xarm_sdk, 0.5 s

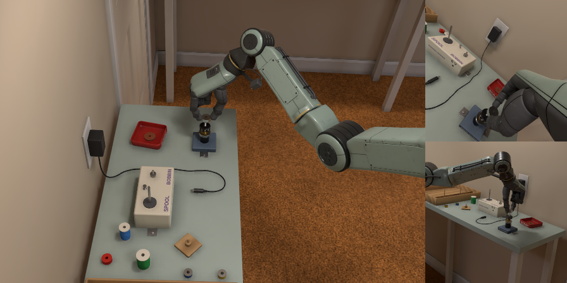R 746 -216 114, 1 0 -100, 84 54 0, 10, tips 20 35 149, 21 75 150, 8 54 76, -14 51 67. Camera 303 714 1051, 29 -64 -71, -89 -45 5
arm.set_servo_cartesian([746.1, -216.1, 114.1, 179.8, 0.3, 122.4])
arm.set_gripper_position(75)
arm.move_thumb(19.7, 35.3, 148.6)
arm.move_index(20.8, 74.9, 150.4)
arm.move_middle(8.2, 54.1, 75.9)
arm.move_ring(-13.8, 51.4, 67.5)

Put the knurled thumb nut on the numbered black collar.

arm.set_servo_cartesian([745.0, -213.7, 112.0, 180.0, -0.2, 122.0])
arm.set_gripper_position(0)
arm.move_thumb(20.5, 44.1, 146.7)
arm.move_index(21.8, 65.8, 148.0)
arm.move_middle(8.1, 53.8, 76.2)
arm.move_ring(-13.8, 50.5, 68.0)
